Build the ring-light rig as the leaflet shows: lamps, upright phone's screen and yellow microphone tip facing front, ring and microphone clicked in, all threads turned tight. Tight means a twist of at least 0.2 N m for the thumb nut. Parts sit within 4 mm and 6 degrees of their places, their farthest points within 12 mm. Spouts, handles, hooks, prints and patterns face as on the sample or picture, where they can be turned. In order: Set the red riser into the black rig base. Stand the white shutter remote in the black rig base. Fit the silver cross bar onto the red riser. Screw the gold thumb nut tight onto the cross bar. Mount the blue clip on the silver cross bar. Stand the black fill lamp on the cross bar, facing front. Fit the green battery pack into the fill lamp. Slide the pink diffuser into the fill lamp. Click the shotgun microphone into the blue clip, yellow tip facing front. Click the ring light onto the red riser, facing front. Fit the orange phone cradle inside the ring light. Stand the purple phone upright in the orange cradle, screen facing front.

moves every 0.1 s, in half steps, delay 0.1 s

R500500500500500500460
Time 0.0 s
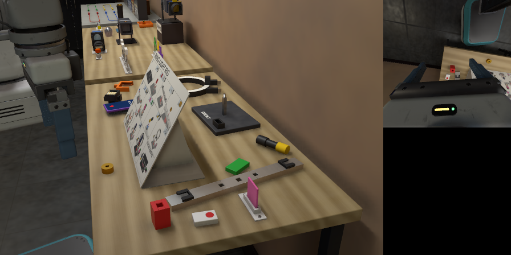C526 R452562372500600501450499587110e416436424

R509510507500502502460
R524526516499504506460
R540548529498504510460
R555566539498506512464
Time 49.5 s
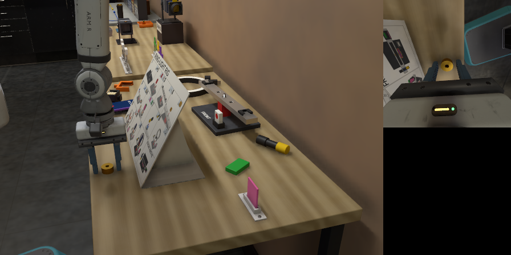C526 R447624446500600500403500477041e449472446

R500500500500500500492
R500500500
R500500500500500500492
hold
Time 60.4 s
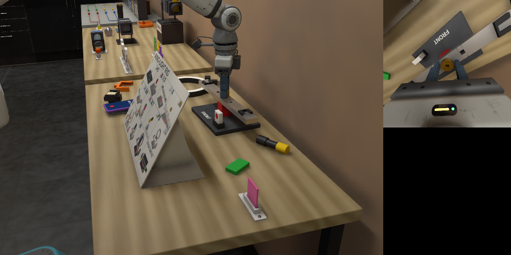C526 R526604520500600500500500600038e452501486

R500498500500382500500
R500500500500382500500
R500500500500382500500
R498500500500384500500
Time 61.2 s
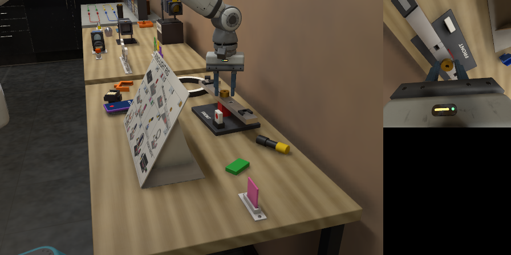C526 R526604520499600500401499490038e452501486

R500500498500382500500
R500498500500382498500
R500500500500382498500
R500498500500382500500
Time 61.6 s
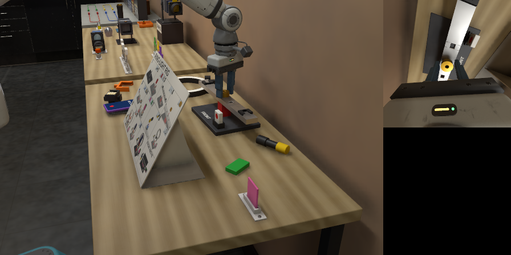C526 R526604520499600500441500419038e452501486

R500500500500382500500
R500500500500390500500
R498500500500428500500
hold
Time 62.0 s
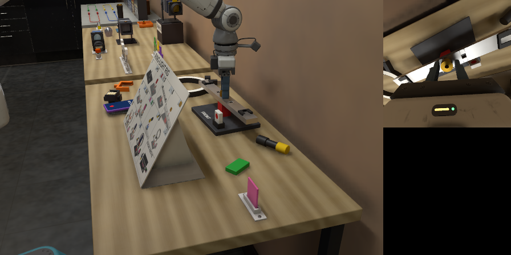C526 R526604520499600500516500401038e452501486

hold
R500498500500500500492
hold
hold
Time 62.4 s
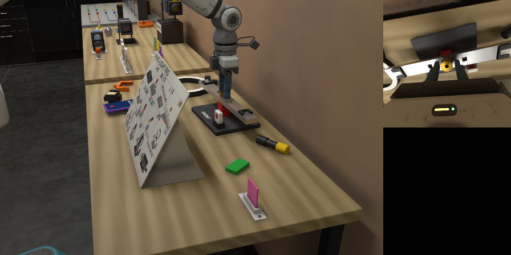C526 R526604520499600500522500402034e452501486

R500500500500502500492
R500500498500502500492
hold
R500500498500508500500
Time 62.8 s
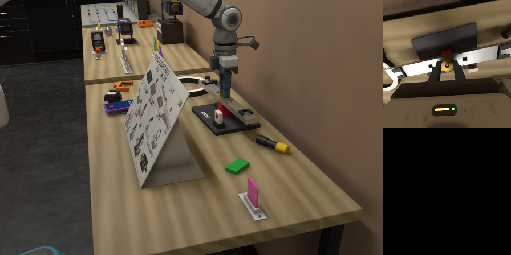C526 R526604520499600500521500402029e452501486

R500500498500546500500
R500500498500588500500
R500500498500612500500
R500500498500618500500
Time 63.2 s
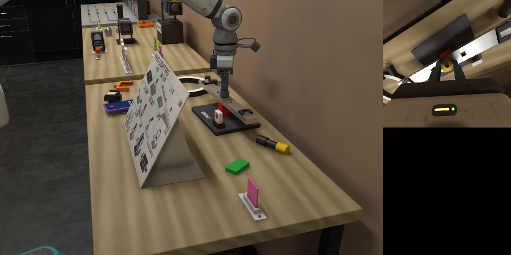C526 R526604520499600500470500405029e452501486

R500500498500618500500
R500500498500618500500
R500500498500618500500
R500500498500618500500
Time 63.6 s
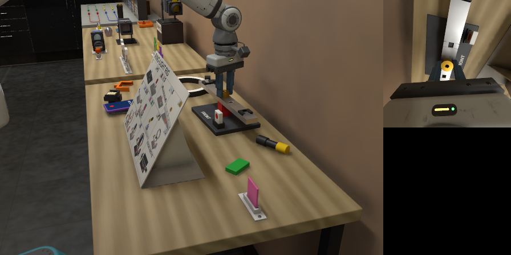C526 R526604520499600500409500458029e452501486

R500500498500618500500
R500500498500618500500
R500500498500618500500
R500500498500618500500
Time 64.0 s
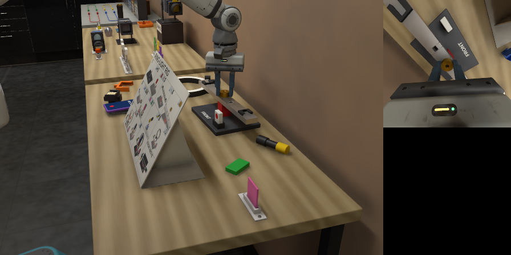C526 R526604520500600500408499540029e452501486

R500498498500618500500
R500498498500618500500
R500498498500618500500
R500498498500618500500
